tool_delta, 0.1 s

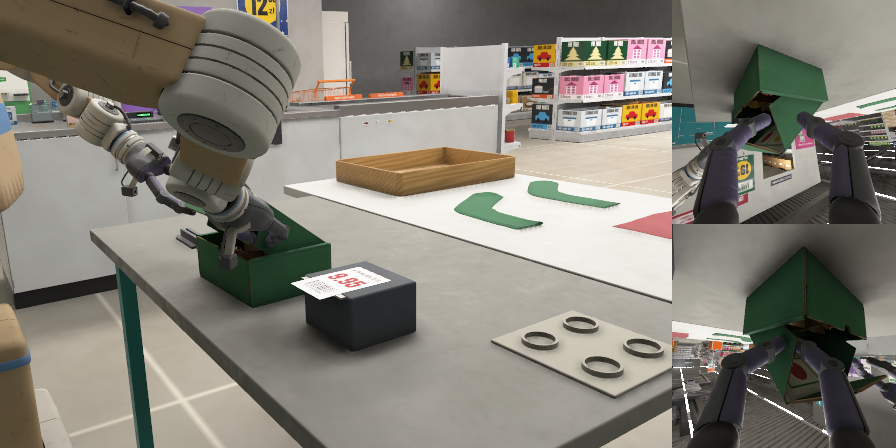R -115 255 922, 21 57 79, -96 0 26, 0, tips 0 -6 146, 0 10 148. L -259 232 1090, 75 62 -23, 34 -7 94, 30, tips 0 23 146, 0 -23 146. Base. Camera 358, -1 24 97, 100 3 0

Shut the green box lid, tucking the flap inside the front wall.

R501500501499500500500t500502499i500488494 L477533510511506514499t500501500i500500500 B500500500
